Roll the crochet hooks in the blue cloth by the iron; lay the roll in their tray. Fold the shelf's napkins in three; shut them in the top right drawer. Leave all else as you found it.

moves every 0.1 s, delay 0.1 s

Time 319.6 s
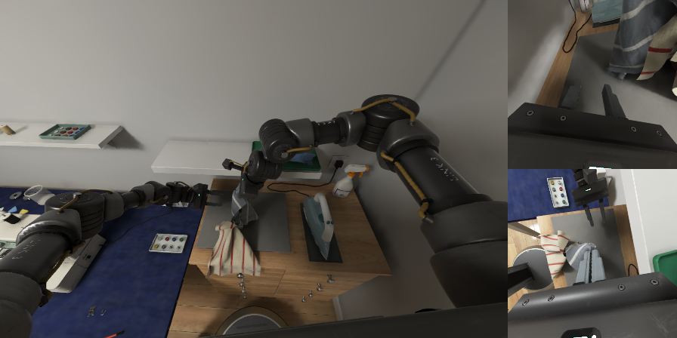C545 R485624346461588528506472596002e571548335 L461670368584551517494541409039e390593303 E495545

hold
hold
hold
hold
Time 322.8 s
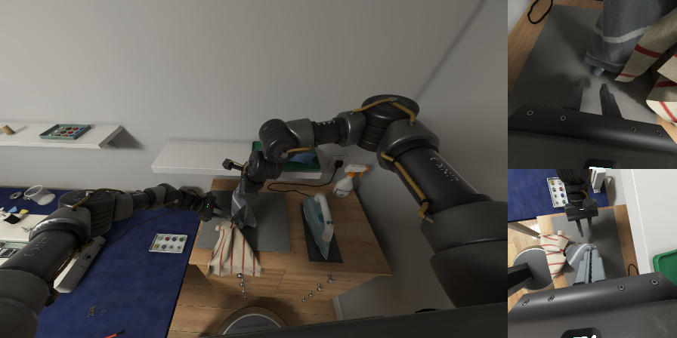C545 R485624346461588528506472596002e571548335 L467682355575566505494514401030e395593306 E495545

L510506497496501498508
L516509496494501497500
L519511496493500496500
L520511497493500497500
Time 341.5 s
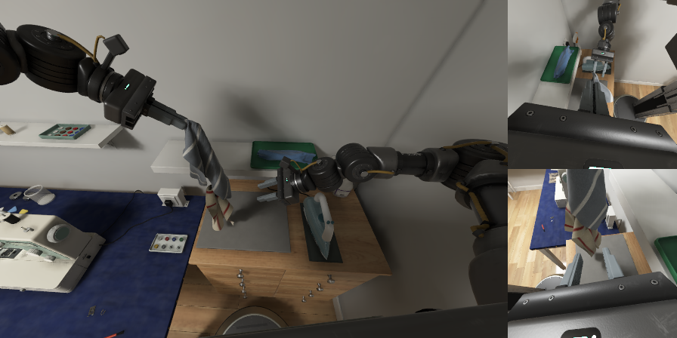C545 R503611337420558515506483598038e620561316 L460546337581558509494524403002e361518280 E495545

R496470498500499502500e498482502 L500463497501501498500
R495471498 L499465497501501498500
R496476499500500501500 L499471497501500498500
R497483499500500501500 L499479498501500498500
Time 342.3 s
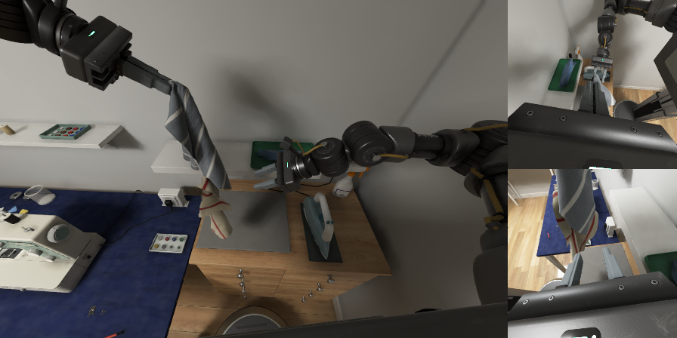C545 R501597336418556515506483598038e619553317 L459529336583555510494526404002e363512278 E495545

L500500500
hold
hold
L499499499
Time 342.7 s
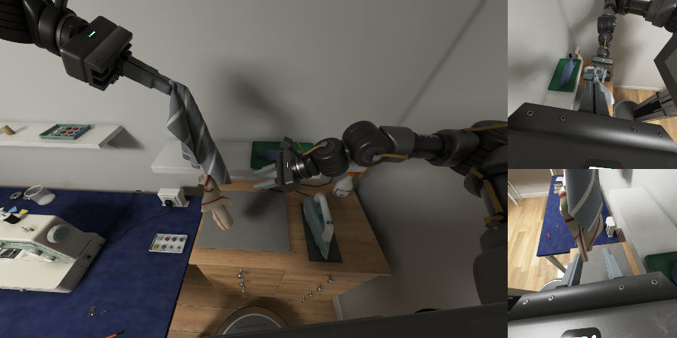C545 R501597336418555515506483598038e619553317 L459529336583555510494526404002e363512278 E495545

hold
hold
hold
hold
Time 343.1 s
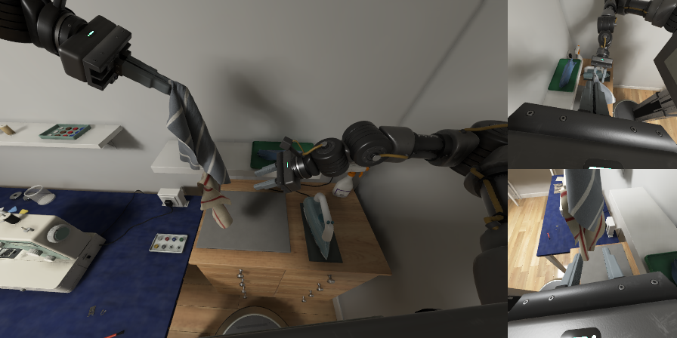C545 R501597336418555515506483598038e619553317 L459529336583555510494526404002e362512278 E495545

hold
hold
hold
hold
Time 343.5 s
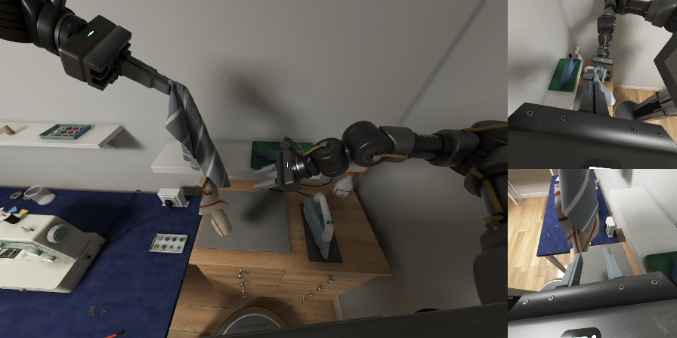C545 R501597336418555515506483598038e619553317 L459529336583555510494526404002e362512278 E495545

hold
hold
hold
hold
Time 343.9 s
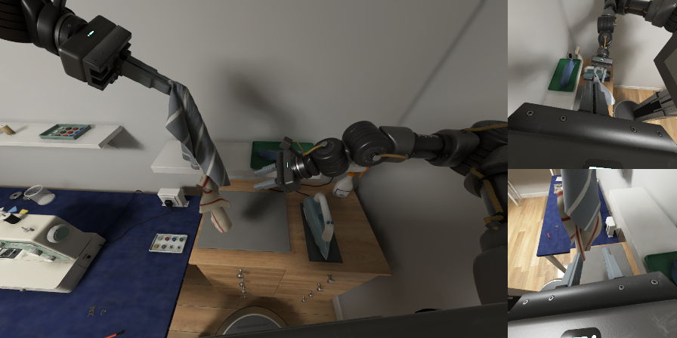C545 R501597336418555515506483598038e619553317 L459529336583555510494526404002e362512278 E495545

hold
hold
hold
hold
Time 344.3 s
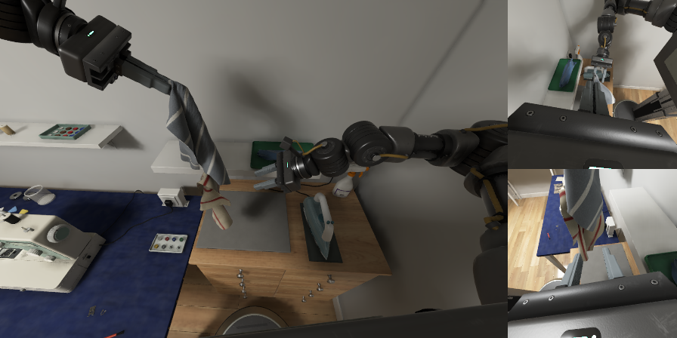C545 R501597336418555515506483598038e619553317 L459529336583555510494526404002e362512278 E495545

hold
hold
hold
hold
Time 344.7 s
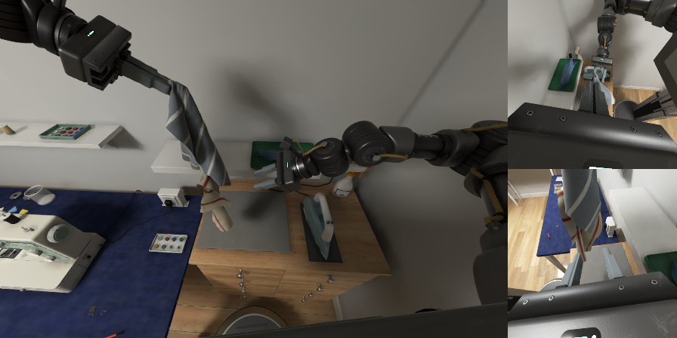C545 R501597336418555515506483598038e619553317 L459529336583555510494526404002e362512278 E495545

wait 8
R499495501500501501500 L499500501500497500500
R497490502500501502500 L499501503500494500500
R495485502499501503500 L499501503500491500500
R493483503499502503500 L499502504500489500500
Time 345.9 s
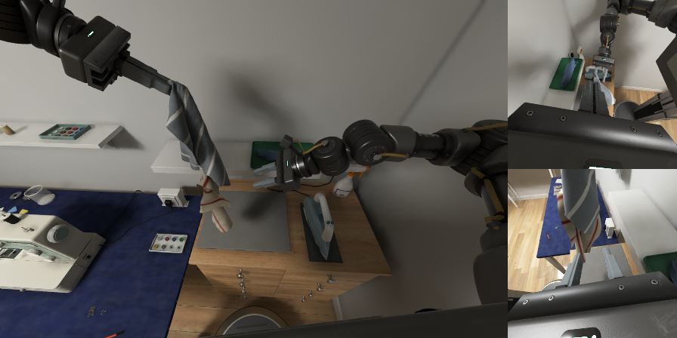C545 R500595336417554515507483598038e619553317 L459529336582555513498526403002e362513277 E495545

R492481503499502503500 L499502505500488500500
R492480503499502504500 L499502506500487500500
R493480503499502504500 L499502506501486500500
R493481503499502504500 L499502506501487500500
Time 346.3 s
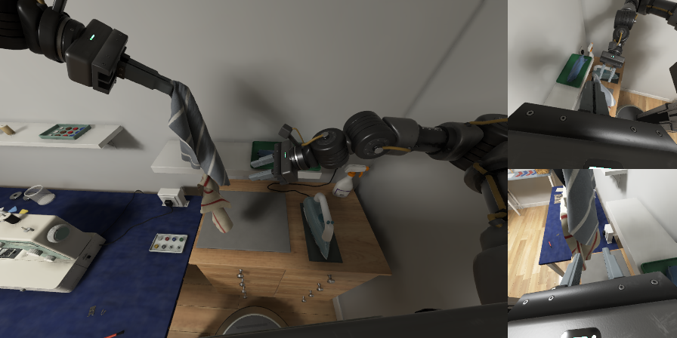C545 R497587338415550517511486598038e618550318 L459531339578555529517526405002e360513275 E495545

R493481503499502504500e496491502 L499502506500487500500
R492482503499502504500 L498502506500487500500
R492481503499502503500 L498503506500487500500
R492481503498502503500 L498503506500487500500
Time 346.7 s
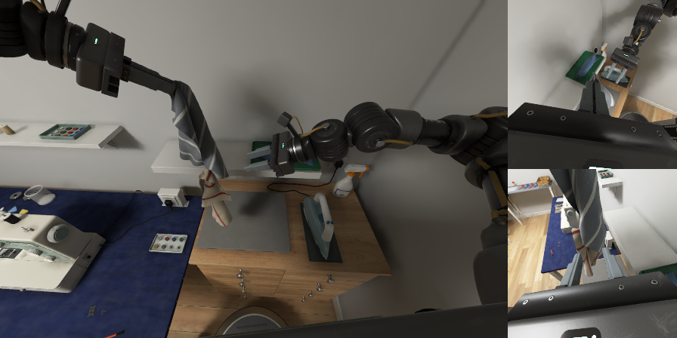C545 R493579339413546519515488598038e616546319 L458532342572555543534526410002e360511274 E495545

R493482502498502504500 L498502506500487500500e504490497
R493482502499503504500 L499502506500487500500
R493482502499503504500 L499502505500487500500
R493483501499502504500 L499503505500487500500
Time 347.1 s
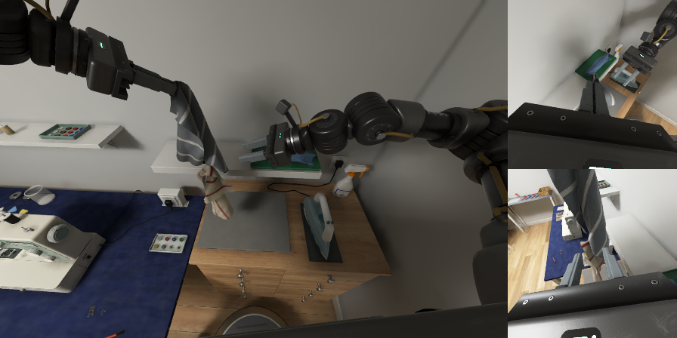C545 R490571340411542521519491598038e614544320 L457533344563555555550525418002e362507273 E495545

R493483501499502504500 L498503506500487501500
R492483502500502505500 L498503507500487501500
R492483502500502505500 L498503506500487500500
R493483501499503505500 L498503506501487500500
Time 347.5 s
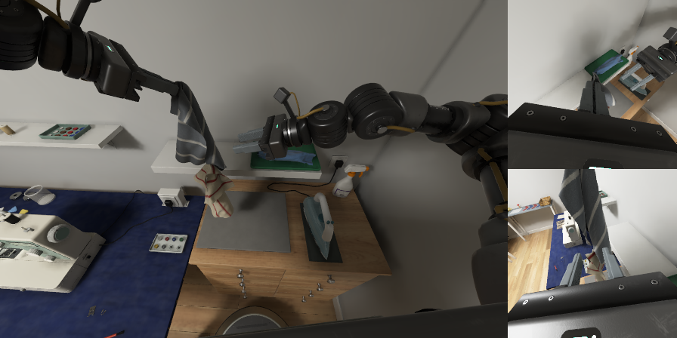C545 R487564341410536523522493597038e612543321 L456534347551555566565526428002e367503275 E495545

R493483501499503504500 L498502506501487500500
R492483501500502504500e495492502 L498503505500487500500
R492484501500502504500 L498503506500487500500
R493485501499503505500 L498503506500487500500
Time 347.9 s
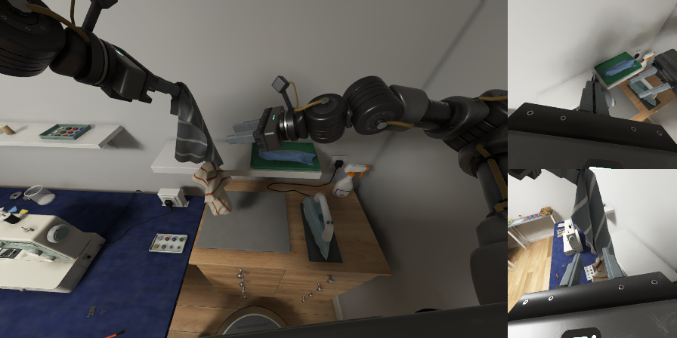C545 R484557342408531526526495597038e610540322 L456535349538555574577526442002e373497277 E495545

R493484501499503505500 L498503506500486500500
R493484501500502505500 L498503506500486500500e524480504
R493484501500502504500 L498503506500487501500
R494486501500502504500 L498503505500488501500
